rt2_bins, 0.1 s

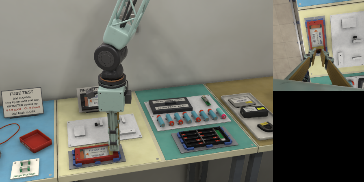R 230 -726 48, 0 0 -100, -87 -49 0, 22. Base. Camera 994 -158 768, -75 -47 -48, -53 85 -1

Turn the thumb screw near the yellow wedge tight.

0 128 128 129 128 128 159 222 128 128 128
